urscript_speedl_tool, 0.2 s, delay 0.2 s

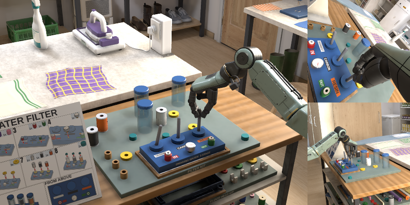R 168 787 1319, -5 100 2, -92 -6 39, 0, tips 20 48 148, 31 67 150, 8 64 149, -13 52 68. Base. Camera 927, 0 49 87, 100 0 0

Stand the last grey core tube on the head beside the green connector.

speedl(in_tool([0.002, -0.004, 0.001, -0.03, -0.03, 0.01]), a=5)
rq_move(255)
set_thumb([0.000, 0.000, 0.000])
set_index([0.000, 0.000, 0.000])
set_middle([0.000, 0.000, 0.000])
set_ring([0.000, 0.000, 0.000])
set_base([0.000, 0.000, 0.00])
